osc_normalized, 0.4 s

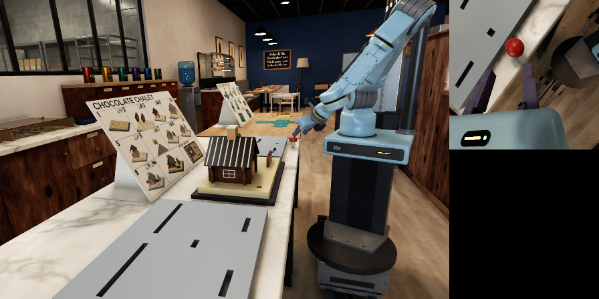R 339 -139 897, -28 -63 -72, -92 39 1, 45. Base. Camera 1379 256 1132, -76 -59 -27, -60 80 -5

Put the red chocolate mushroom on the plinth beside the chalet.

[-0.034, -0.021, -0.032, -0.022, 0.008, -0.016, -0.26, 0.000, 0.000, 0.000]
